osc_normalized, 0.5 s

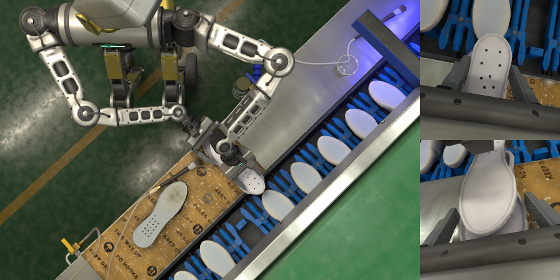R 400 340 28, 56 76 -33, 80 -60 0, 106. L 503 441 66, 54 52 -66, 70 -72 1, 62. Camera 488 305 1274, -10 -1 -100, -3 100 0

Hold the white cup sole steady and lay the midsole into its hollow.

[0.000, 0.000, 0.000, 0.000, 0.000, 0.000, -0.85, -0.033, -0.035, -0.038, 0.029, -0.016, 0.001, 0.05]
